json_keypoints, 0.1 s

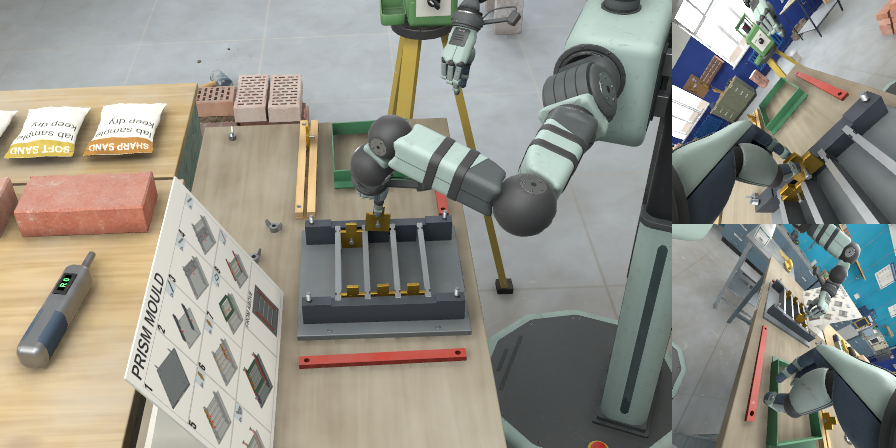R 342 0 149, 0 0 -100, 10 99 0, 8, tips 13 24 105, 13 54 105, 5 36 62, -8 34 55. L 373 380 100, 2 -5 -100, -47 88 -5, 0, tips 13 -32 104, 14 -46 106, 6 -38 53, -8 -36 47. Base. Camera -108 1526 1065, 34 -70 -63, -91 -41 -5
{"right": {"points": [341.4, 0.1, 269.4, 340.4, -13.8, 149.3, 343.2, 14.6, 149.4], "thumb": [12.9, 24.3, 104.9], "index": [12.9, 54.3, 105.3], "middle": [5.5, 36.4, 62.3], "ring": [-8.3, 33.9, 55.2]}, "left": {"points": [371.5, 385.8, 219.8, 368.7, 388.7, 99.4, 378.0, 371.0, 100.5], "thumb": [13.4, -32.2, 104.2], "index": [14.1, -45.6, 105.6], "middle": [5.6, -37.6, 53.0], "ring": [-8.4, -36.0, 46.6]}, "base": [0.0, 0.0, 0.000]}

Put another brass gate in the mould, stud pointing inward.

{"right": {"points": [341.9, 0.5, 269.0, 340.8, -13.3, 148.9, 343.6, 14.8, 149.0], "thumb": [12.9, 24.4, 104.9], "index": [12.7, 54.1, 105.3], "middle": [5.4, 36.4, 62.4], "ring": [-8.3, 33.9, 55.3]}, "left": {"points": [371.7, 385.8, 216.8, 368.7, 388.7, 96.4, 378.1, 371.0, 97.4], "thumb": [14.9, -43.0, 100.3], "index": [15.5, -35.0, 101.0], "middle": [5.6, -37.1, 53.6], "ring": [-8.4, -35.6, 47.3]}}
